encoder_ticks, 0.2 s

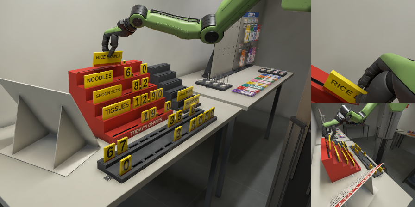R joints 20 35 79 -62 50, 590 -508 312, 21 -13 -97, 62 -75 23, 3, tips 15 36 124, 23 55 125, 6 54 126, -10 42 56. Torso joints 933. Base. Camera 574 618 526, -17 -92 -36, -99 15 7
2279,2449,2942,1343,2618,3,15,36,124,23,55,125,6,54,126,-10,42,56,933,0,0,2048

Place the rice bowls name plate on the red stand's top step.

2413,2392,2795,1352,2532,0,17,51,119,22,48,123,5,47,122,-10,42,57,934,0,0,2048
